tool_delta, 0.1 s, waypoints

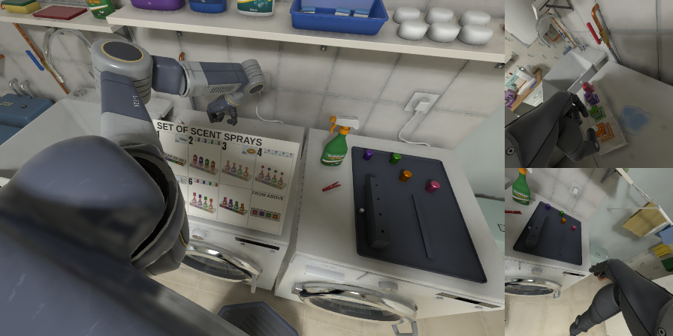R 462 420 -48, 0 100 0, 63 0 78, 96, tips 15 -12 123, 21 106 124, 4 106 125, -13 107 122, -28 104 102. L -101 517 607, 0 100 0, 91 0 -41, 13, tips 17 -27 106, 17 -66 108, 7 -43 73, -10 -40 64, -21 -39 58. Base. Head 39 52. Camera 675, 0 79 62, 100 0 0

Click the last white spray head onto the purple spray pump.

R500500500500500500500t500500500 L513574487500500517501t499502500i500500500m499500501r500500503l500500500 B500499500 E499500
